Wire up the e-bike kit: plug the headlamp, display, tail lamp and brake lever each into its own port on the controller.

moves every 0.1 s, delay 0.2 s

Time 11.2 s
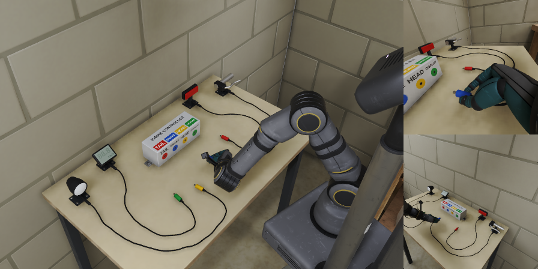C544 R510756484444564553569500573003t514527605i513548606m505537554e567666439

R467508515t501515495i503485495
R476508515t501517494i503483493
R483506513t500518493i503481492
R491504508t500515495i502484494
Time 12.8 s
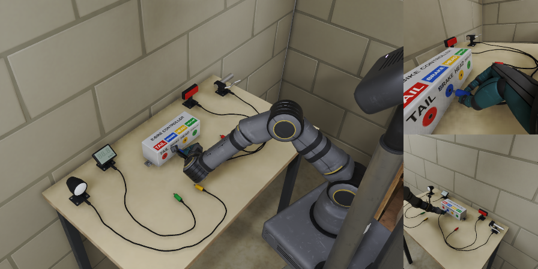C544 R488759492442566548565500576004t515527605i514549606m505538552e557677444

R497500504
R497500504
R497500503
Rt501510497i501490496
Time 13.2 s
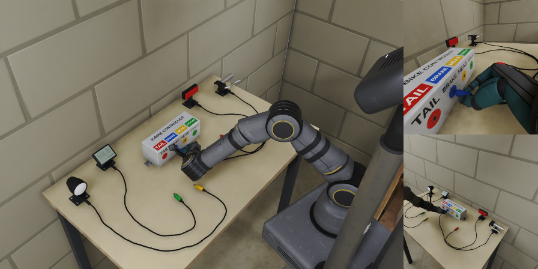C544 R486759493442566548564500576004t514527605i514549606m505538552e557678445

Rt502512496i502488495
Rt502513496i502486495
Rt502515495i502484494
Rt503519492i503480491
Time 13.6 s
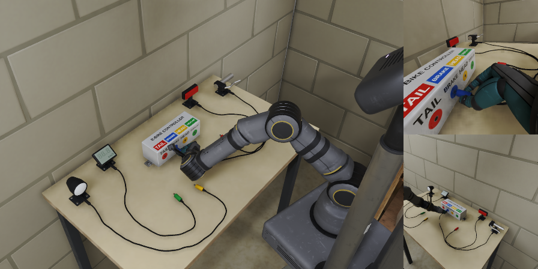C544 R486759494442566548565500576003t514528604i514549606m505538552e556679445

R499499502t504529486i506470484m500499501
R498498502t505532483i507467480
hold
Ri507467480
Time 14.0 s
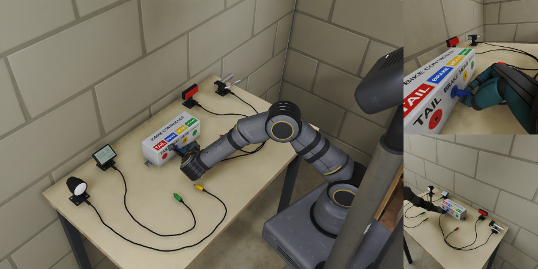C544 R486759494442566548565500576001t514529604i514549606m505538553e556679445

R499500501500499500500m500501499
hold
hold
hold
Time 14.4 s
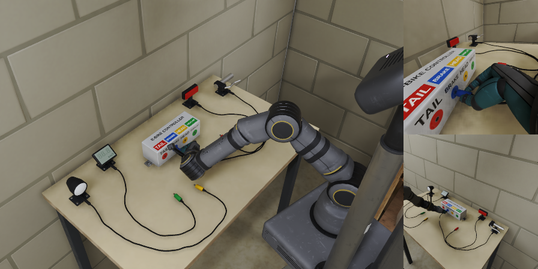C544 R486759494442566548564500577001t514530604i513549606m505538553e556679445

R496499502
R494499503
R492499504
R492500505
R491500505
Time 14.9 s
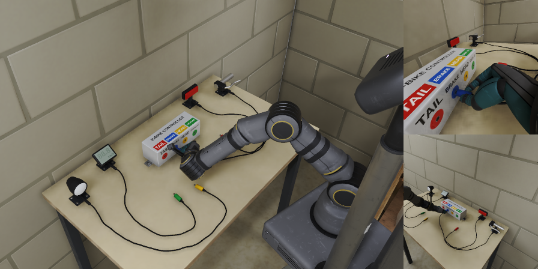C544 R485758494442566548564500577001t514530604i513549606m505538552e556679445

R490500505
R490501505
hold
Rt504530484
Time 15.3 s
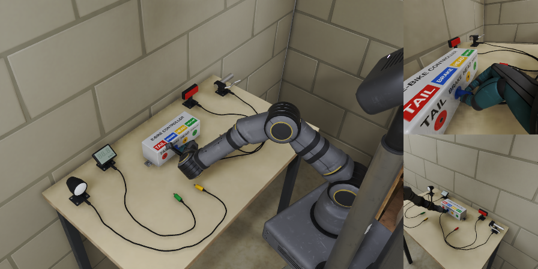C544 R484758495443566548565500576001t513530604i513549606m505538552e555680445

hold
hold
R497500501t504524489i506471485
R500500501t504519492i505475488
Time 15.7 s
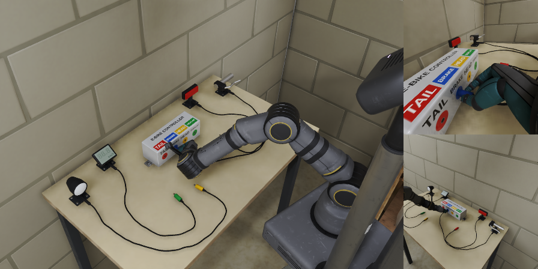C544 R484758495443566548565500576001t512531603i513550606m505538552e555680445

R503500500t503516494i504478491
R506500499t503514495i504481492
Rt502513496i503483494
Rt501510497i502487496
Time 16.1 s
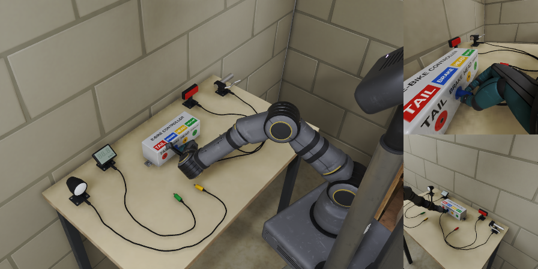C544 R484758495442566548564500577002t512529604i513550606m505538552e556680445

Rt500511496
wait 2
R503499499t500506498i501494498
Rt500501500i500501500
R504498498t500499500
R504497497t500499500i500502500
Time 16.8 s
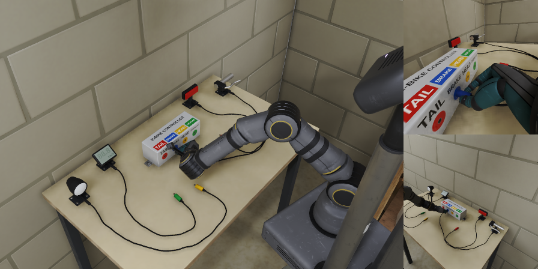C544 R485759495442566548564500577003t514527604i513549606m505538552e556679445

R507494495t500498500i500502500
R510490492t500497500i500503500
R517483484t499492500i499509499m500499504
R521478474500501500500t499488500i499513499m500500504
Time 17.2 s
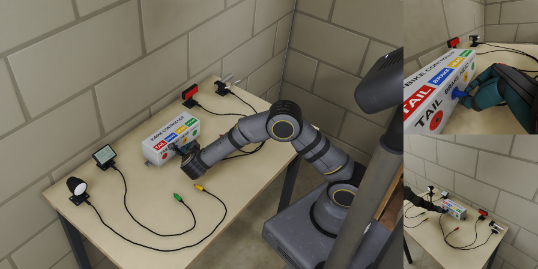C544 R486758494442566548564500577006t514525605i513551606m505538552e557678445

R518482458500502500500t499484500i499516500m500499506
R512490445500504501500t500490500i500511500m500500504
R506498436501505501500m500500505
R503502433501506501500m500500504
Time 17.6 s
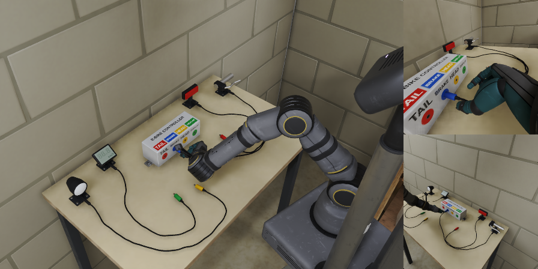C544 R492752485442566548564500576024t513514605i512564606m505537557e562671441

R502504432501506501500
R502505433501506501500
R503507438501506501500
R502510445501505501500
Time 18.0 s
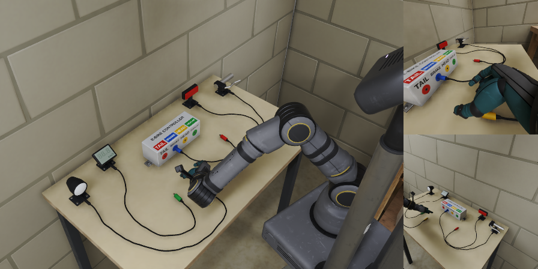C544 R494751462444564553569501572032t513509605i513570606m505537562e560672433

R502511460
R501509473501502501500
R501505487
R501502495500501500500
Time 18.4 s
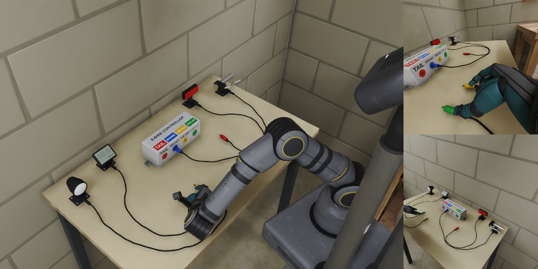C544 R495754442447563557573500568032t513509605i513570606m505537562e554677426

hold
hold
hold
R496502505t500505500i500496500
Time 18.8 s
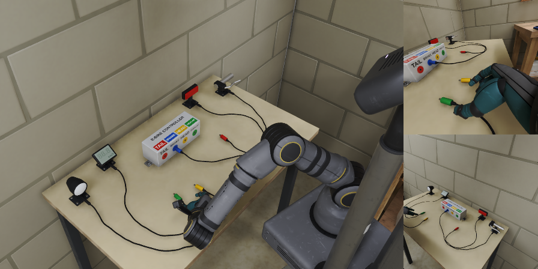C544 R496756438448563558574500567032t513509605i513570606m505537562e553679424

R492506509
R486511516t500505500i500495500
R483515519t500504500i500495500
R484516519t500504500i500494500
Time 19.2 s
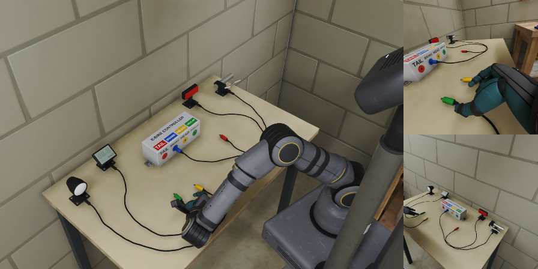C544 R494757440448563558574500567027t513512605i513566606m505537562e552679424

R487516516t500504500i500494500
R491514512t500504500i500494500
R494512509t500505500i500494500
R497508505t499505500i500494500
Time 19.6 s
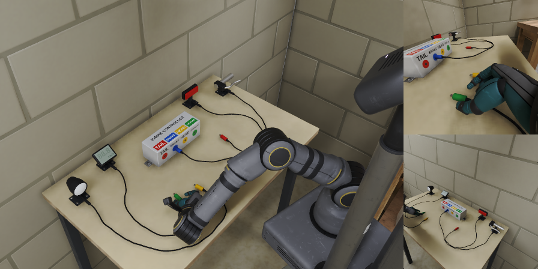C544 R488763446448563558574500567019t513517605i513560606m505537562e549685426

Rt499505500i500494500
R500500501t500505500i501494500
Rt500506500i501493500
Rt500506500i501493500
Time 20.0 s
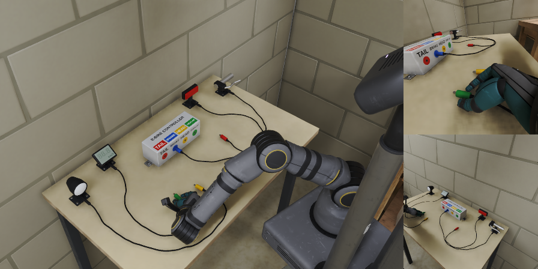C544 R487766448448563558574500567010t513522605i513553606m505537562e547687426

Rt499506499i500493499
Rt499504498i500495498
Rt500508497i502491496m500500498
Rt500507498i501494497m500500497
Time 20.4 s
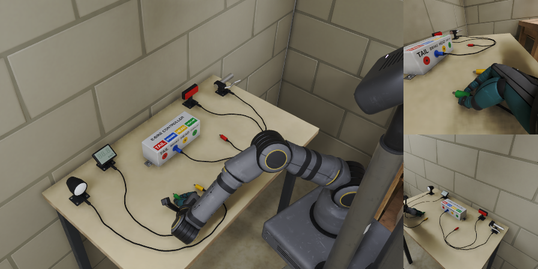C544 R487765448448563558574500567004t513525605i513548606m505537562e547687427

Rt500506499i501496499
Rm500500497
hold
Rt500505499i501494498
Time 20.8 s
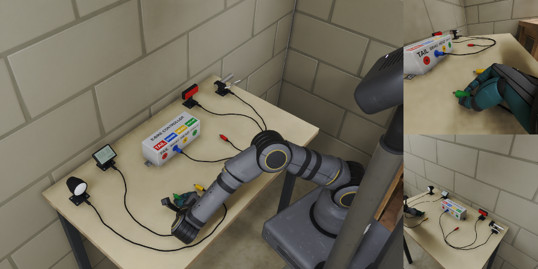C544 R487766448448563558574500567004t513526605i514548606m505537559e547687427

R501499501t500506498i501493497m500500499
R502494504t500508498i501491497m500500498
R504487508500499500500t501509497
R508477516500498500500m500500498
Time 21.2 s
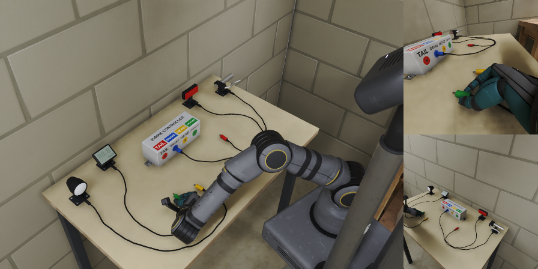C544 R487765448448563558574500567004t513526605i514548605m505537557e547687427

R512471525501498500500m500500498
R518472537501498500500m500500498
R523478547500498500500
R527488555500497500500
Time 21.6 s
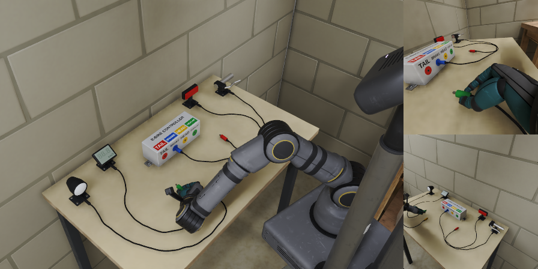C544 R489758453446562557573500569003t513526604i514548606m505537555e551681429

R529495558500497500500
R529499559500497500500
R529499560500497500500i502490496m500500499
R529499560500497500500i501491497
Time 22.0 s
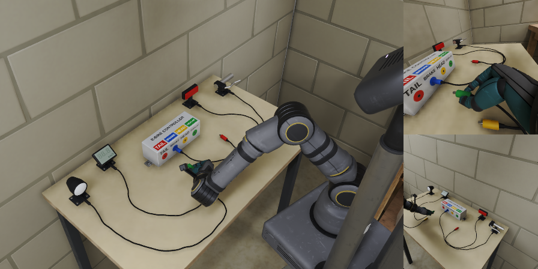C544 R498754472444562555570500571003t513527604i514548606m505537554e560672435

R529499560500497500500
R525501556500497499500i501492497
R519503552500497499500t501508498
R506507543t501510497i502489496
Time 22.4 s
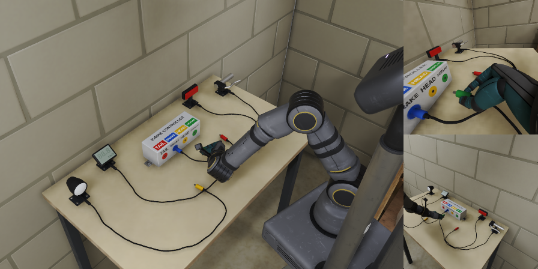C544 R508753493442562553567500574004t513526604i513548606m505537553e568667441

R495511534t501512497i502488496
R487512523t501514496i502486495
R487510516t502515495i503485493
R491505509t501517494i503483492
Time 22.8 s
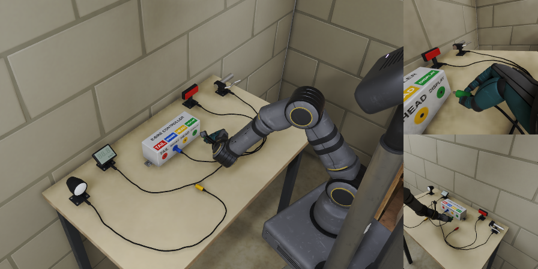C544 R509756508441563551566499575003t513526604i513548606m505537553e568668446

Rt501512497i502488496m500501499
Rt501508498i498492497
Rt504508498
hold
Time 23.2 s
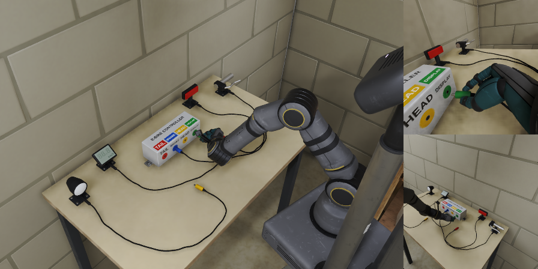C544 R506758511441563551566499575003t511527604i517547606m505538553e565672449

hold
hold
hold
R501499500
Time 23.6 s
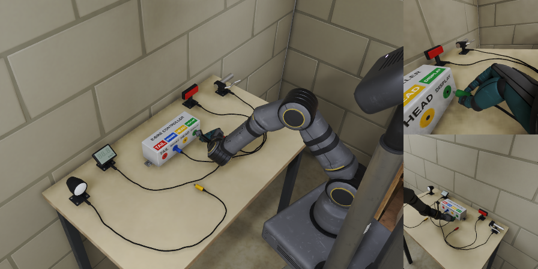C544 R506758511441563551566499575004t514526605i513548606m505538552e565672449

hold
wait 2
R498500502499499499500
R496501504498497498500
R495501505498497498500t500508498
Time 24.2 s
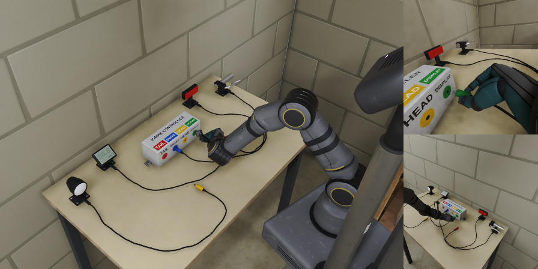C544 R506758511441563551566499576004t515526605i513548606m505538552e565671449

R495501506498497498500
R495500505
R495500505
R496500504
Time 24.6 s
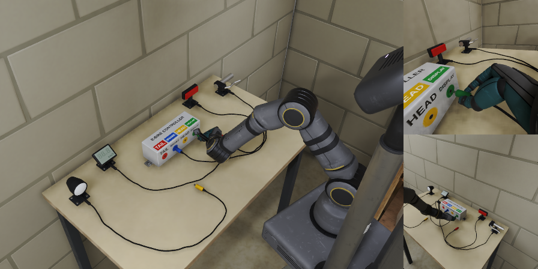C544 R504759512441565548563499578004t514526605i513548606m505538552e565672450

R497500504
hold
Rt500510497
Rt501512497i502489496
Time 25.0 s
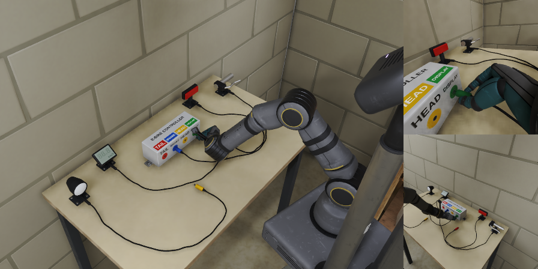C544 R503759513441566548563500578004t514526605i513548605m505538552e565673450

Rt501513496i502487495
Rt502515495i503485494
Rt502519493i504481491m500499501
R498499501t504529487i506471484
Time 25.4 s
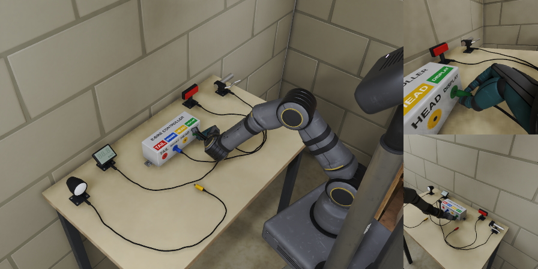C544 R503759514441566548563500578004t513526605i513548606m505538552e565673450

R497499501t504532484i506468480
Rt504533483i507468480
hold
hold
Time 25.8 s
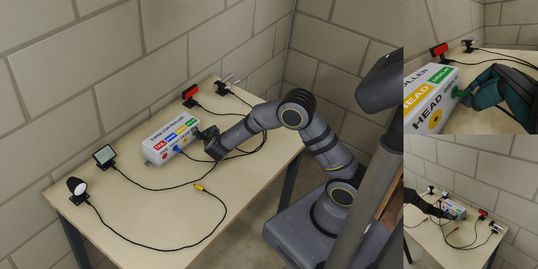C544 R503759514441566548563499578002t513528604i514547605m505537553e565673450

hold
R496500502
R494500503
R492500504
R491500504
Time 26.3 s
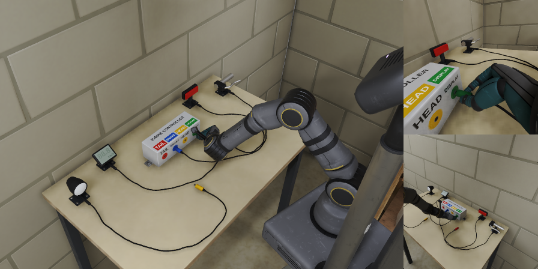C544 R503759514442566548563499578002t513528604i513547605m505537553e564673450

R490500504
R489500504
Rt507531484m500501499
hold
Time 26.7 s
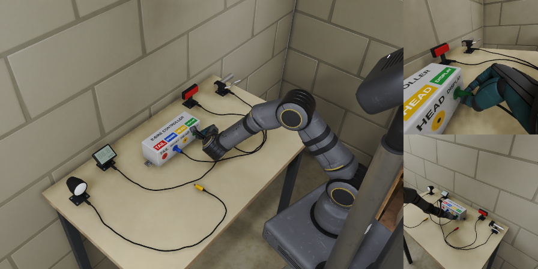C544 R502758514442566548563499577001t511528604i513548606m505537553e564674451

R493500502
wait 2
R496500501t506525489i506472485
R499500500t506520492i505476489
R502500500t506517494i504480491
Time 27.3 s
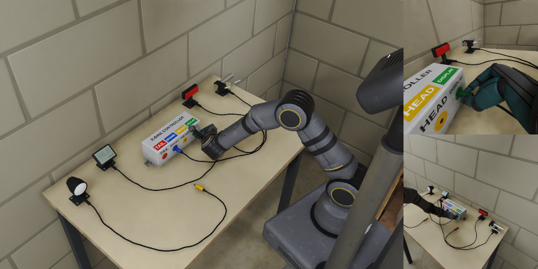C544 R501759515442566548563499577002t511529604i513548606m505538552e563674451

R504500499t505514495i504482492
R504500499t504513496i503484493
Rt503512496i503485494
Rt502512496i503487495
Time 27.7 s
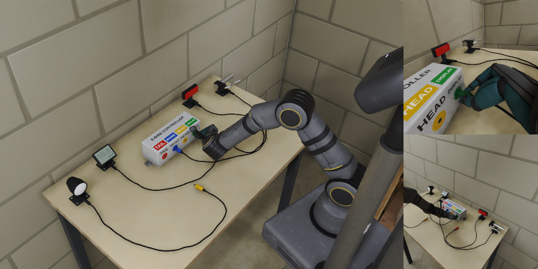C544 R501759515441565548563499578003t514527604i513548605m505538552e564674451

R502499500t501512497i502488496
Rt501511497
R502499500t500508498i500491497
Rt500503499i500497499
R503499499t500500499i501501500
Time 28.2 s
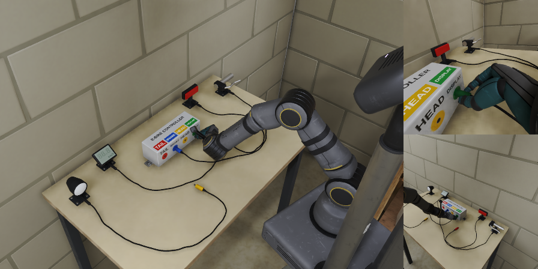C544 R502759515441565548563500578004t515526605i514548606m505538552e564673451

Rt500499500i501502500
R504498498t500499500i501502500
R505495497t500498500i500502500
R509491494t500495500i500507500m500499502
R515485490t499490500i499512500m500499505
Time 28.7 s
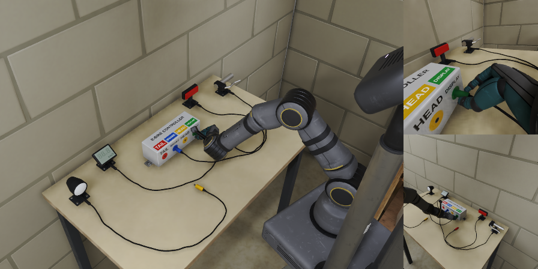C544 R503759514441565548563500578007t515524605i515550606m505538552e565673451

R522481486t499486500i499516500m500498506
R534482488500500501500t499489500i499514500m500499506
R544488492501499501500i499508499m500500505
R553498498501498502500
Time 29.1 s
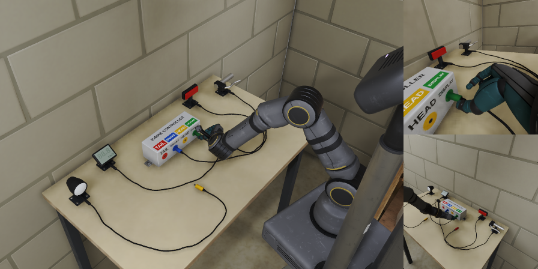C544 R507754511441565548562500578021t514515605i514561606m505537557e569668448

R554505501501497502500t499500500m500500502
R551510503501497502500
R543512504
R532511504500499501500
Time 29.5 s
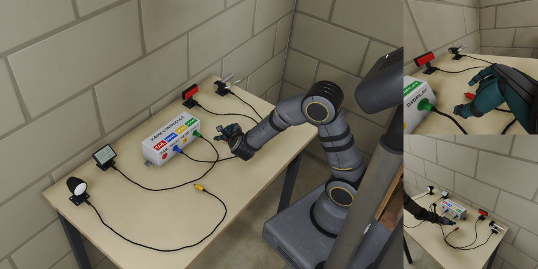C544 R524752509439563547561500579031t513509605i513569605m505537562e579661444

R521508503500499501500
R511504501
R505502501
hold
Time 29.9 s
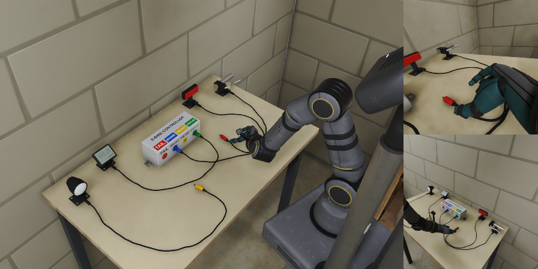C544 R536756510436562546559500581031t512509605i513569605m505536562e582660445

hold
hold
R495502503500503500500t500502499i499497500
R489504506500506500500t500504499i499495500
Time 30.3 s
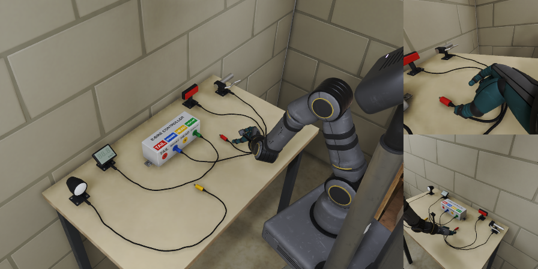C544 R537756510436562546559500581031t512509605i513569605m505536562e582660445

R479509510500512500500t500505500i500495500
R475512513500515499500t500505500i500495500
R476515513500513499500i500495500
R482516511500508500500t500504500i500496500
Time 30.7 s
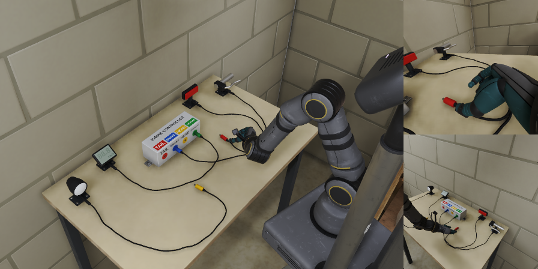C544 R533758513440562552566500575024t513513604i513565605m505536562e579662447

R489516508t500504500i500496500
R493514507t500504500i500496500
R496509504t500504500i500496500
R498504503t500504500i500496500
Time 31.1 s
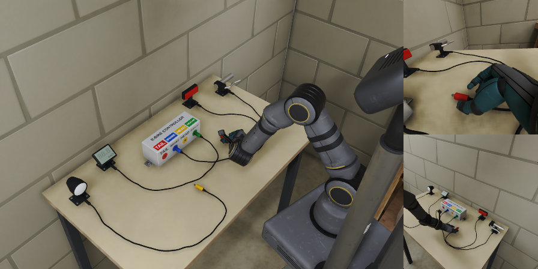C544 R527764516446562557573500569017t513518604i513559605m505536562e570669451

Rt500504500i500496500
Rt500504500i500496500
Rt499504500i500496500
Rt499504500i500495500
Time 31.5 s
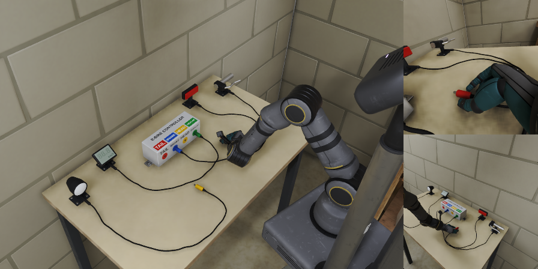C544 R526766517446562557573500569011t513522604i513555605m506536562e568671452

Rt500504500i501495500
Rt500505500i501495500
Rt499501500i500499500
Rt500504498i501496498
